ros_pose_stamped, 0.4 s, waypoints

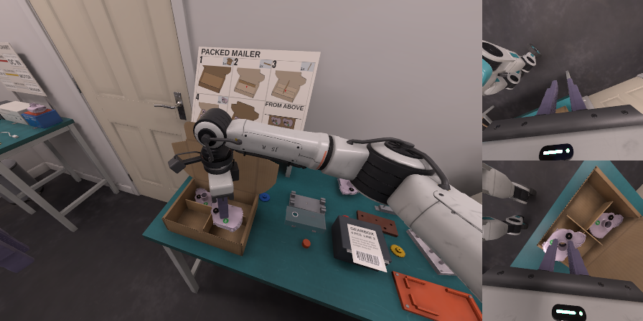R 445 54 145, 0 0 -100, 98 22 0, 25. L 280 400 236, 0 -1 -100, 58 82 0, 25. Base. Head 0 39. Camera 155 1 563, 77 1 -64, 1 -100 0
right_pose: {position: {x: 0.4445, y: 0.0540, z: 0.1447}, orientation: {x: 0.626, y: 0.780, z: -0.001, w: 0.000}}
right_gripper: {position: 0.0248}
left_pose: {position: {x: 0.2796, y: 0.3999, z: 0.2362}, orientation: {x: 0.302, y: 0.953, z: -0.003, w: 0.000}}
left_gripper: {position: 0.0245}
base: {forward: 0.0000, left: 0.0000, turn_left: 0.000}
head: {pan: 0.008, tilt: 0.689}

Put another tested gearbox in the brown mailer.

right_pose: {position: {x: 0.4453, y: 0.0542, z: 0.1084}, orientation: {x: 0.628, y: 0.778, z: 0.001, w: 0.000}}
right_gripper: {position: 0.0000}
left_pose: {position: {x: 0.2795, y: 0.3998, z: 0.2363}, orientation: {x: 0.302, y: 0.953, z: -0.003, w: 0.001}}
base: {forward: 0.0000, left: 0.0001, turn_left: 0.000}
